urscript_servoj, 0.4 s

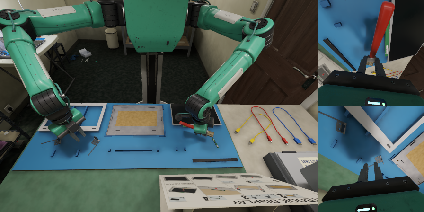R joints 94 56 -113 89 -81 66 -17, 622 -379 88, 1 12 -99, -73 67 8, 18. L joints 96 18 -121 79 -89 85 121, 647 183 84, -5 42 -91, -87 42 25, 24. Torso joints 716. Base. Camera 989 -106 640, -68 12 -72, 13 99 5
servoj([1.6345, 0.9778, -1.9716, 1.5532, -1.4212, 1.1456, -0.3034]) # right
rq_move(213) # right
servoj([1.6710, 0.3210, -2.1195, 1.3828, -1.5529, 1.4812, 2.1138]) # left
rq_move(200) # left
set_torso([0.716])
set_base([0.000, 0.000, 0.0000])

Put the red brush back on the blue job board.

servoj([1.6991, 1.1097, -2.0457, 1.5457, -1.4856, 1.2025, 0.0481]) # right
servoj([1.6732, 0.2805, -2.1549, 1.4211, -1.5697, 1.5442, 2.6983]) # left
rq_move(255) # left
set_torso([0.714])
